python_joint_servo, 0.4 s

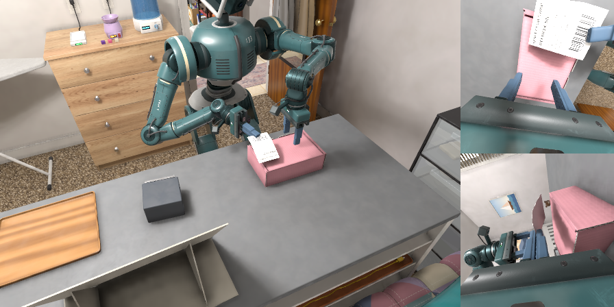R joints 15 35 -51 138 146 62 -28, 445 -95 134, 98 21 -6, -7 1 -100, 0. L joints 99 6 -91 64 98 -94 -38, 529 -5 157, 0 0 -100, -99 12 0, 60. Torso joints 365. Base. Camera 1167 -550 805, -67 33 -66, 46 89 -3
right.servo_j([0.259, 0.619, -0.883, 2.410, 2.545, 1.074, -0.490])
right.gripper.move(0.000)
left.servo_j([1.732, 0.098, -1.580, 1.117, 1.708, -1.646, -0.663])
left.gripper.move(0.060)
torso.move(0.365)
base.move(0.000, 0.000, 0.000)

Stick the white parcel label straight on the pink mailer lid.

right.servo_j([0.311, 0.344, -1.002, 2.232, 2.435, 1.100, -0.563])
right.gripper.move(0.005)
left.servo_j([1.731, 0.098, -1.580, 1.118, 1.708, -1.645, -0.662])
